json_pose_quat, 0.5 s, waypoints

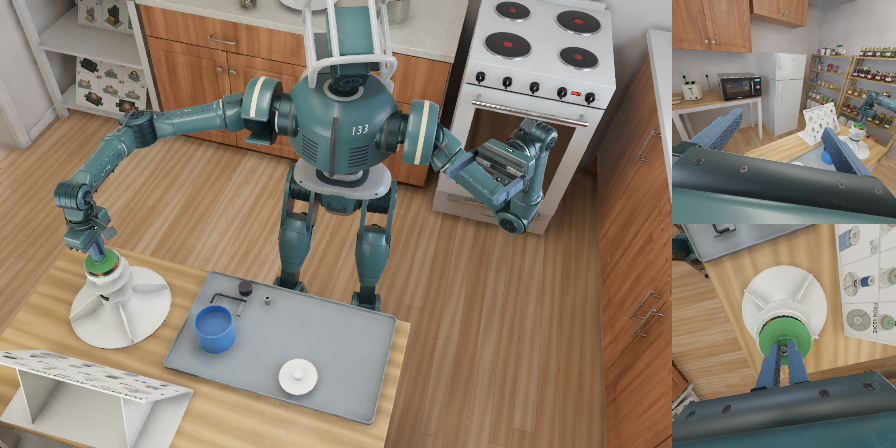R 478 -524 242, 0 0 -100, 99 -12 0, 11. L 376 329 578, 78 -62 -7, -62 -76 -17, 110. Base. Camera 1240 172 1394, -65 -9 -76, -18 98 4
{"right": {"position": [0.478, -0.524, 0.242], "rotation": [0.002, -0.747, -0.665, 0.000], "gripper": 0.011}, "left": {"position": [0.376, 0.329, 0.578], "rotation": [0.169, 0.667, -0.299, 0.661], "gripper": 0.110}, "base": [0.000, 0.000, 0.000]}

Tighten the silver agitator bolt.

{"right": {"position": [0.477, -0.524, 0.242], "rotation": [-0.001, -0.993, -0.120, 0.001], "gripper": 0.000}}
